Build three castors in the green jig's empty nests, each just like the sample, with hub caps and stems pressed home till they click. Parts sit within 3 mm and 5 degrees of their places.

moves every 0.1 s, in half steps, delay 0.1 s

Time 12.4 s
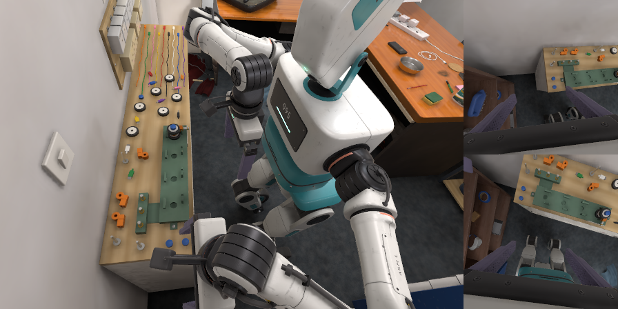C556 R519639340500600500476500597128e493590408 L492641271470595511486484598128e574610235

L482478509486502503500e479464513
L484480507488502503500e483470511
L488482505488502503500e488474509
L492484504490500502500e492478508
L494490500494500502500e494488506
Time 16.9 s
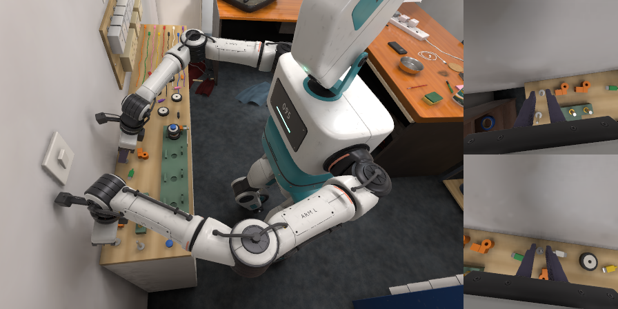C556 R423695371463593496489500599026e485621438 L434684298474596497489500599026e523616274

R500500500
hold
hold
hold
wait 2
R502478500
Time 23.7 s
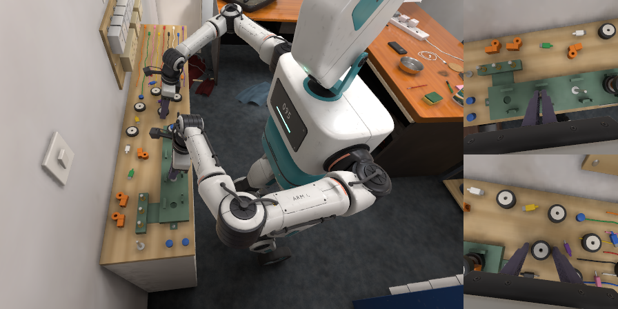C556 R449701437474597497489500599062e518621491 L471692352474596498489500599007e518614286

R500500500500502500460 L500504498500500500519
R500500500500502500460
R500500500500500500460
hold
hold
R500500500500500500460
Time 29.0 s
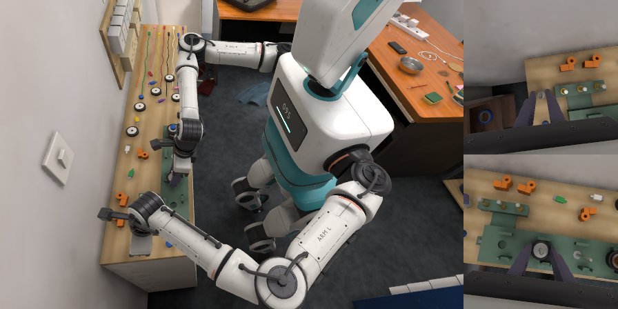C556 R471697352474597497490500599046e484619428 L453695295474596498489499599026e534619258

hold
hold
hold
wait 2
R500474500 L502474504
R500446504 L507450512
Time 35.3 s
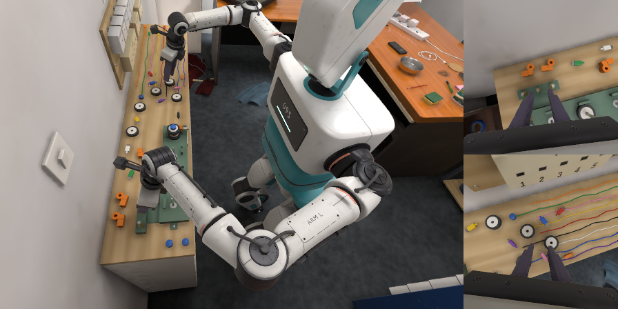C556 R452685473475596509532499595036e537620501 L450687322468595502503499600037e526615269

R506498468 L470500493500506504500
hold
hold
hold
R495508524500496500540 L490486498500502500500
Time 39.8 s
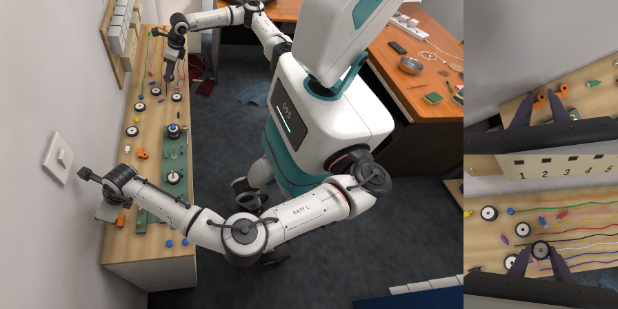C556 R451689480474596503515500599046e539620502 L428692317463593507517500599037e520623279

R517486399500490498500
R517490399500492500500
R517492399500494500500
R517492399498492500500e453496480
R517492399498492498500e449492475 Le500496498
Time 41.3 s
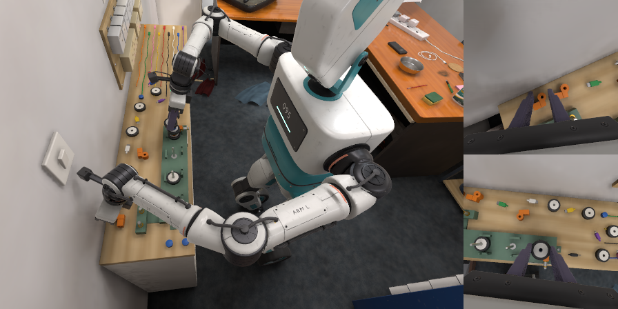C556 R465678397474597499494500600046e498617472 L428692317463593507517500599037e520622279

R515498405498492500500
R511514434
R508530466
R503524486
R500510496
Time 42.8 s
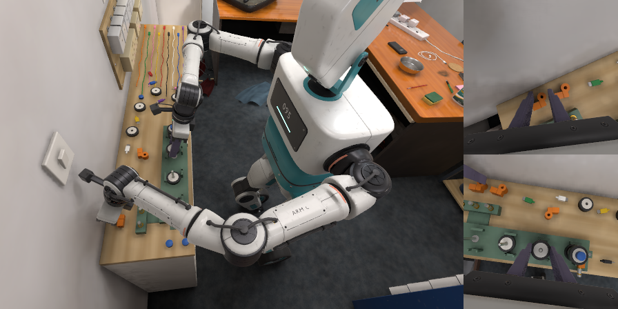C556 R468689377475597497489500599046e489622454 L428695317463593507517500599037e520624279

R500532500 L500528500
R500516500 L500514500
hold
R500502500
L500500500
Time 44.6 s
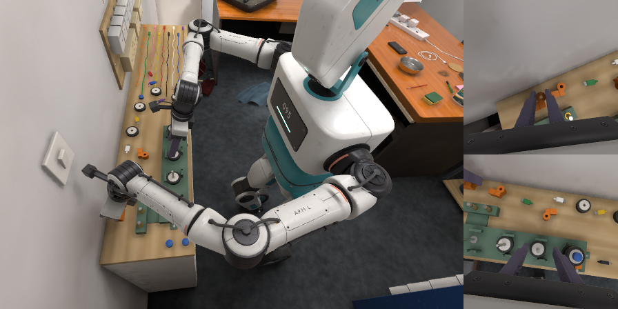C556 R466685379474597497489501599063e490621456 L431690320463593505513500599023e520621278

R446476579500512500500 L546470534500432498500
R440504587500512500500 L558480543500420498500
R440516587502512500500 L568480551500418498500e481470557
R440520587502512500500 L575482558500418498500e481470569
R440520587500510500500 L579482560500416498500
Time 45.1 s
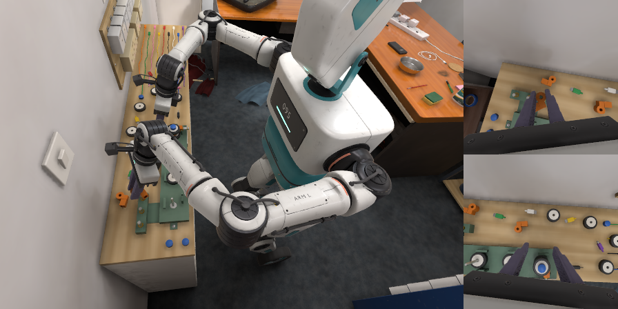C556 R451682401475597500499500600063e497619470 L446682331467593482450500587023e518613285

R440522587500510502500 L579482560500416500500
R442522585500510502500 L579482560500416500500
R442520585502510500500e517502521 L570486551500420500500
R440520587502510500500e513502515 L558494543500428498500
R440520585500510502500e507500510 L540514532502454500500
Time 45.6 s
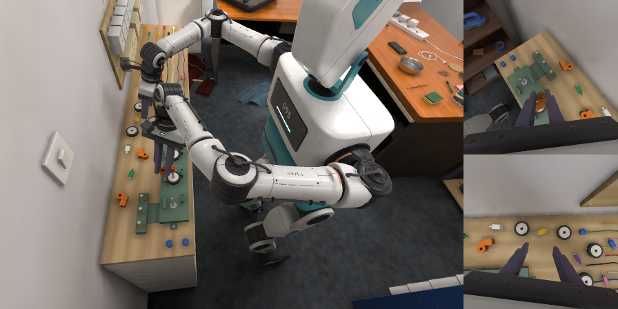C556 R435688425475597502508500600063e503621478 L467678346489592464404500528023e514610306

R444520581500510502500e506504506 L525530521
R457520562 L514524509
R472522539502504502500
R487514519 L500502500500500498500
R496504504500502500500
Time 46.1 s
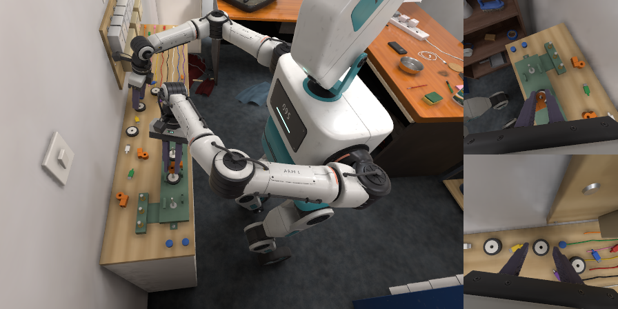C556 R424693442475597504514500599063e504623479 L472682350494593463401500515023e514614311

R500500500
hold
hold
L498502500500502500500
L498506500
L498510500
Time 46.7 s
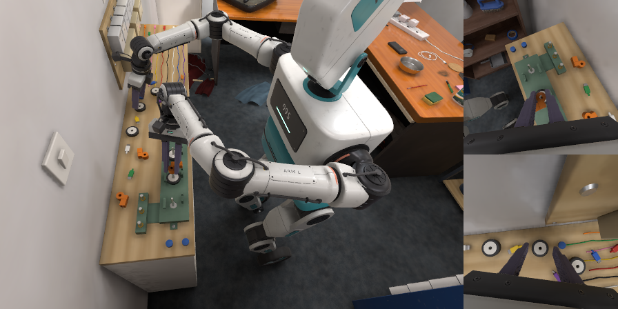C556 R423693442475597504515500599063e504623479 L471682350494593463401500516023e514614311

L498516502e500502502
L500524502e500504502
L500530500
L500530500
L500524500
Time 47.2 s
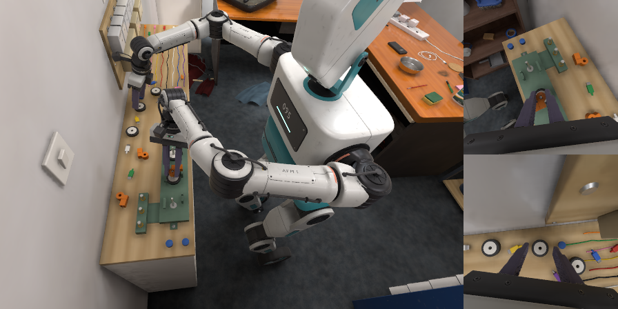C556 R423694442475597504515500599063e504622479 L471688351495593463401500516023e514616312

L500514498
L500506500
L500504500500496500500
L500504500500494500500
L500502500500502500500
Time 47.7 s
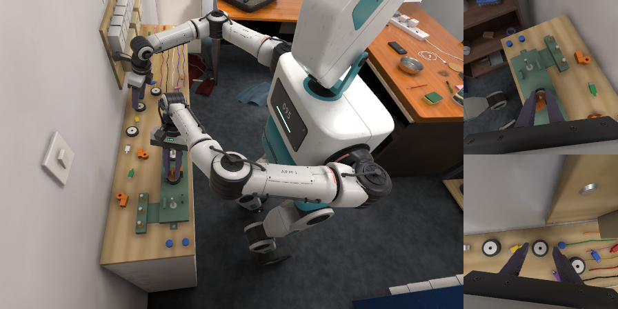C556 R423693442475597504515500599063e504622479 L471691350495593463401500514023e513618312

L500500500500512500500
L500500500500508502500
L500500498500498500500
L500502498
L500504498500498500500
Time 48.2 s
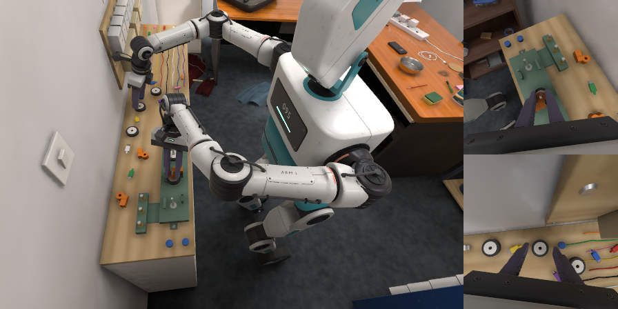C556 R423693442475597504515500599063e504622479 L471691350494593463401500517023e513618311

hold
hold
hold
R500510500 L500504500
R498522498 L500508500
R498532498 L498508500
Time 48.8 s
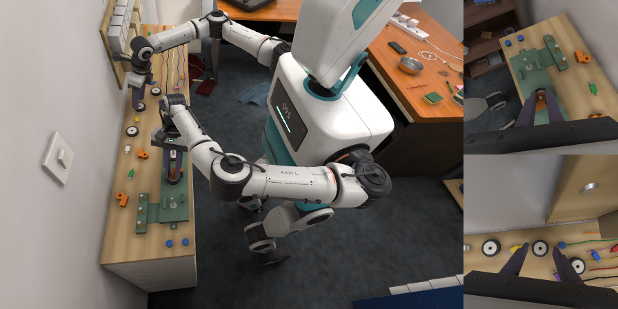C556 R423694442475597504515500599063e504623479 L471692350494593463401500516023e513619311

R500534500 L498506500500500500514
R500526502
R500514500
hold
hold
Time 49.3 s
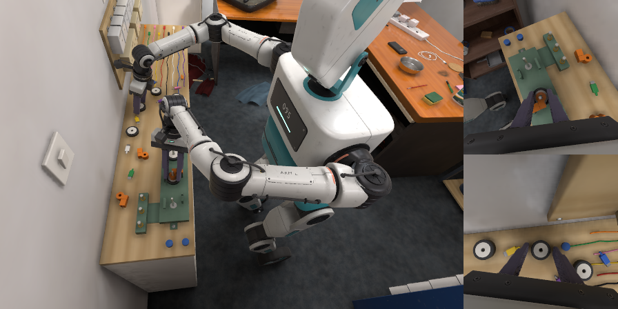C556 R423701442475597504515500599063e503625478 L471693350494593463401500516037e513619312

R500500500500500500460
R500500500500500500460
R500502500500500500460
hold
R500500500500500500490
R500500500500500500490
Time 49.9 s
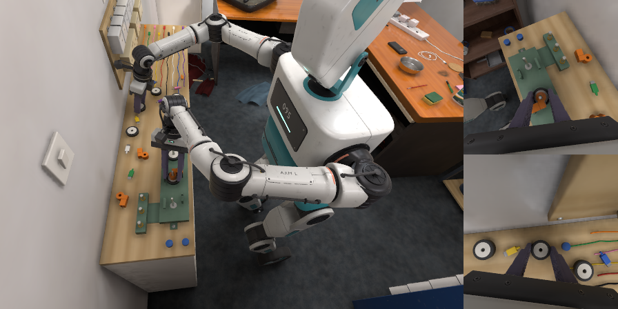C556 R423701441475597504515500599048e503625478 L471693350494593463401500516037e513619312

R500500500500500500490
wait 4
R502476498 L498480494
R505452488 L495460484500504500500
R520444453500496500500 L488458463498530502500
R536456416500488500500 L479470443498556504500e508464420
R545468394502486500500 L470472424498570506500e519458393
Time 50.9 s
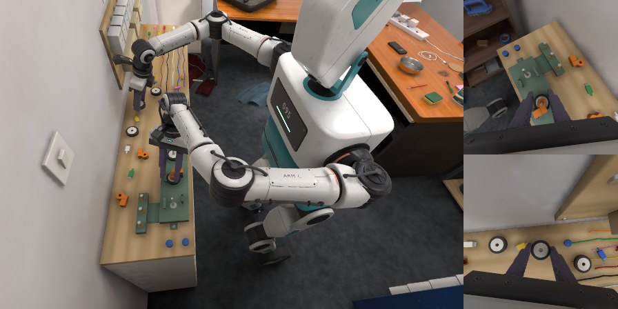C556 R426692435474597503513500599048e504623479 L469686345487592464405499531037e514615306

R550478386500486500500 L468468416496576506500
R550484384500484500500 L468466416496578506500
R550486384498484498500 L468468416496578506500
R552486384498484498500 L470468418496576504500
R552484384500484500500 L470466418496576504500e573492393
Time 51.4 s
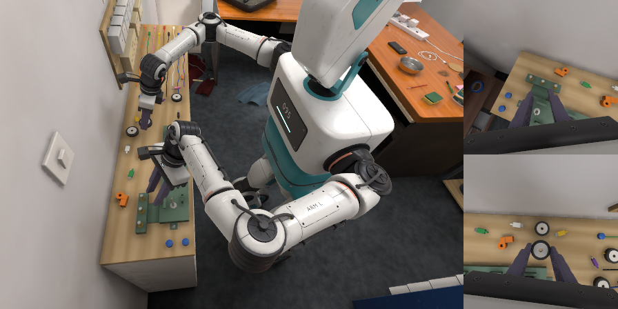C556 R440687404474597499498500600048e497621470 L461678323461590481449496586037e523607275

R552484384500484500500 L472466419496578506500e581496402
R550484384500484498500 L474468421496578506500
R550484388500486498500 L476468425496574506500
R547486392498486500500 L478472427496570506500
R547486392498486500500 L483484443498556504500
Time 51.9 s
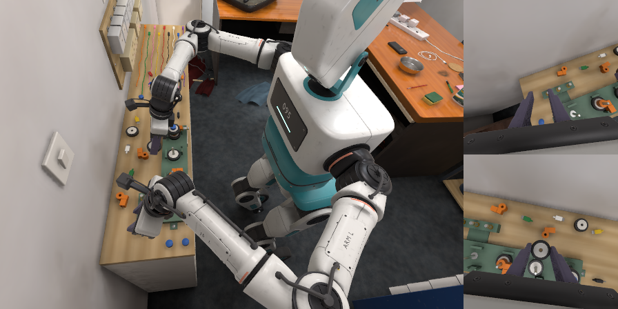C556 R454682373475597497484499599048e488619451 L453669301452587510518498598037e544608250

R548484388498486500500 L490498463498536504500
R550484386500484500500 L495504482498518502500
R550484384500484500500
R550486386498484500500 L500500498498502500500
R549490392498484500500
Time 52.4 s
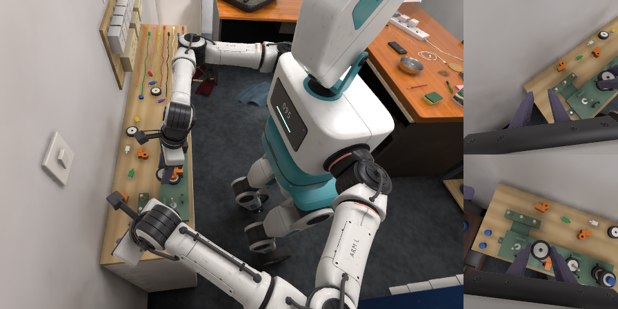C556 R467678342476597493470499596048e484617424 L451668294455587521541500591037e549612246

R536508420498488500500
R520528455
R507526482
R500512496
hold
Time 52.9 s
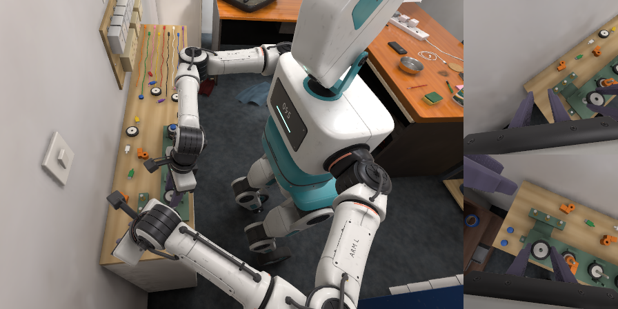C556 R474682327476597491464500593048e487618408 L451668294455587520541500591037e549612246

hold
R500502502
R500506502
R500512500
R500518500
R500532500
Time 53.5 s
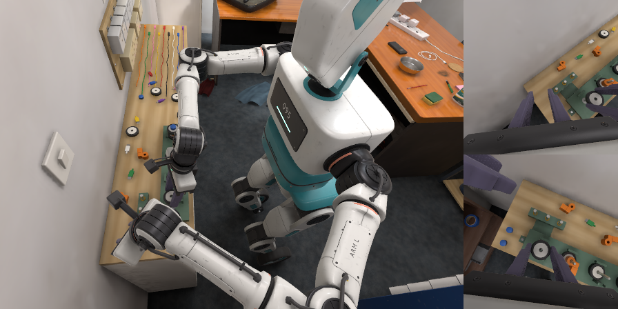C556 R474683327476597491464500593048e487619408 L451668294455587520541500591037e549612246

R500546500
R500552500
R500548500
R500534500
R500516500500500502514
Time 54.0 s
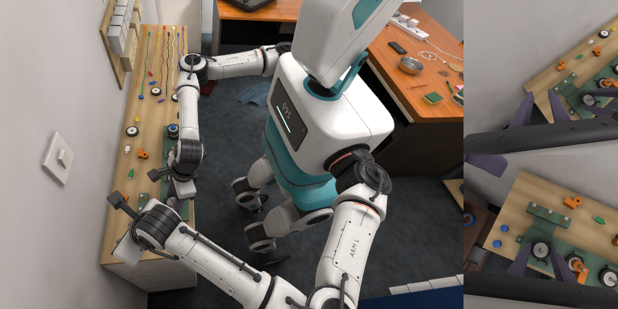C556 R474695327476597491464500593048e487625408 L451668294455587520541500591037e549612246

R500506500
hold
hold
hold
hold
hold
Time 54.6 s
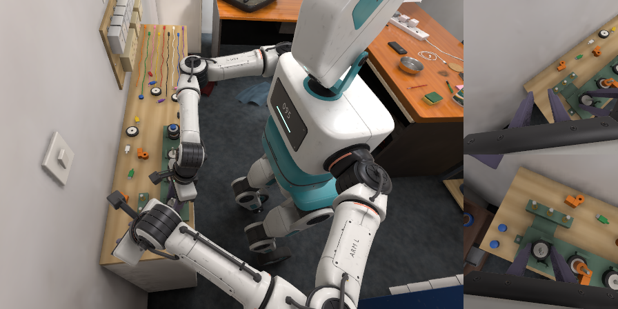C556 R474697327476597491464500593048e487626408 L451668294455587520541500591037e549612246

hold
hold
hold
R500474500 L487510521
R500446504 L474522545
R493422526 L465534562e452506536
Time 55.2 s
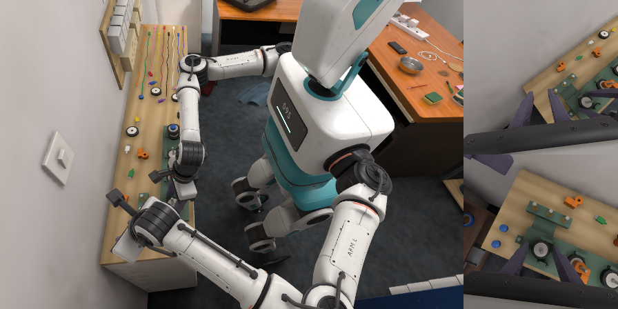C556 R474693327475596491464500593062e487625408 L450669297455587520541500591037e547612247

R486414549 L458538572e446506545
R478438581500508498500 L456540578e441512553
R473474607500514498500 L454540578e445512557
R468498621500516500500 L454540578
R468508621502514500500 L456540576
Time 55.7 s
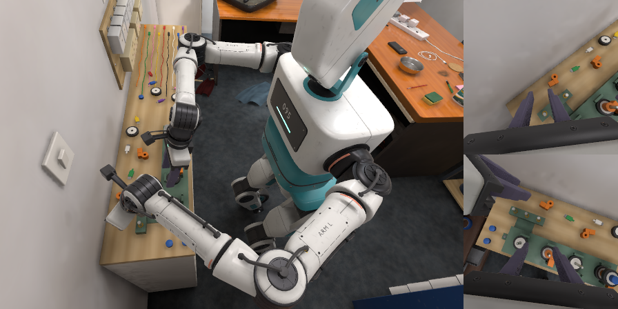C556 R468679347475597492470501595062e484616425 L438680317455587520541500591037e532614260

R468512621502514498500 L456538576
R468516621502514498500 L458538572
R468516621500514500500 L469534555
R470514621502512500500e537504600 L480530533
R470512621502512500500e544500592 L491518514
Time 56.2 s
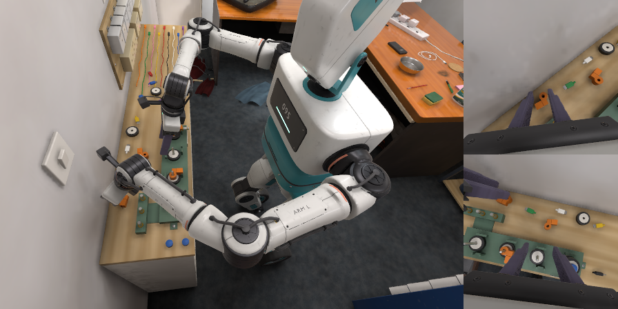C556 R460682380474596495483501599062e489619455 L428690335455587520541500591037e520621278

R468512621502514500500e548504586
R468514621500514498500e552506581
R468512619500512500500e554504573
R468514621502512500500e557504565
R468512621502514500500e555504557
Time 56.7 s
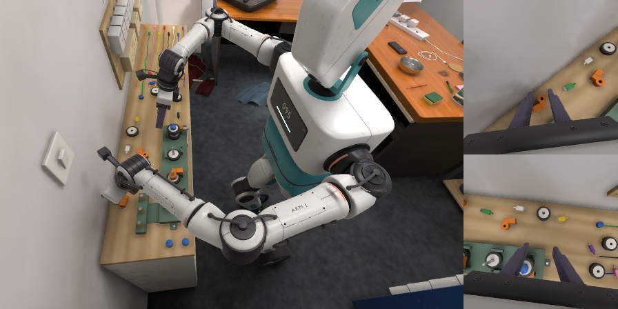C556 R451685413474597498494501600062e503620478 L427692336455587520541500591037e520622280

R468512621500514500500e554502549
R468514619500514500500
R470514621502514500500
R470512621502512500500
R468510617500512500500
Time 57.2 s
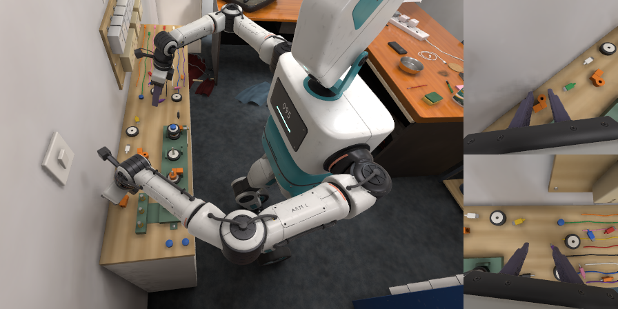C556 R443689446475597501507500600062e517621491 L427692336455587520541500591037e520622280

R471512611500512500500
R478518583502510502500
R485518551502506502500
R495512524
hold
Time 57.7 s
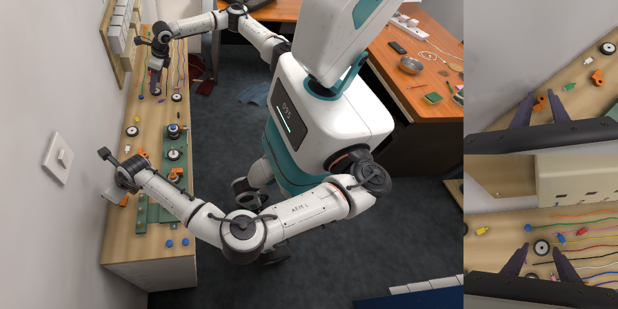C556 R437693468475597503515501599062e523622495 L427692336455587520541500591037e520622280

R500500500
hold
hold
hold
L500514500
L502530500
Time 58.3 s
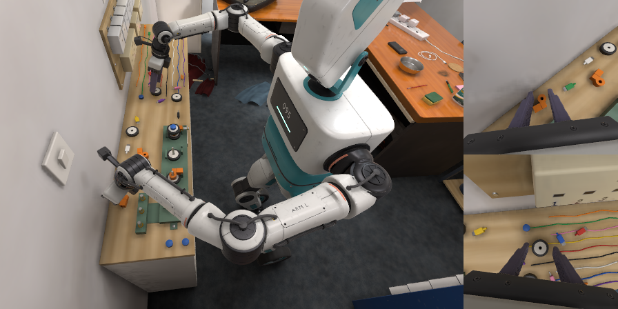C556 R437693468474597504515500599062e523622495 L427692336455587520541500591037e520622280

L502540500
L500536500
L500528500
L500514500
L500506500
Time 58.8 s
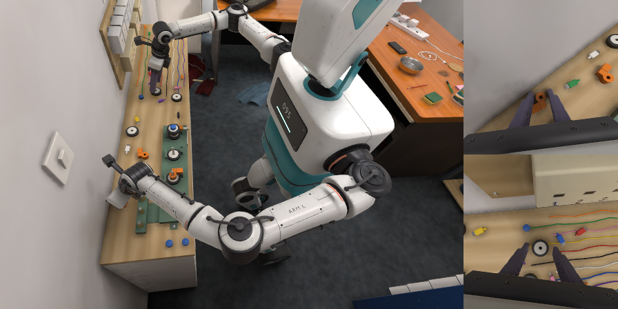C556 R437693468474597504515500599062e523622495 L427701336455587520541500591037e519627281

hold
L500502498500500500463
hold
hold
hold
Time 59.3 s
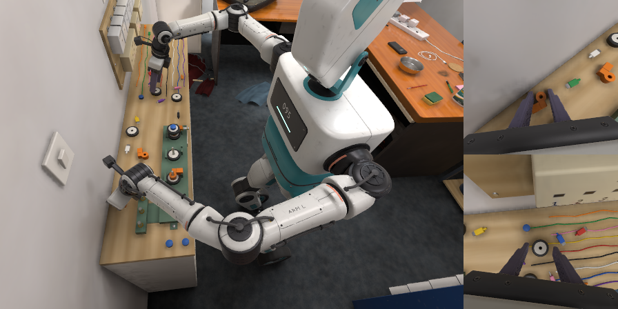C556 R437693468474597504515500599062e523622495 L428701336455587520541500591037e520627281

hold
hold
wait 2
L502474500e502480494
L506448500e505464486
L522434499500498500500e509456474
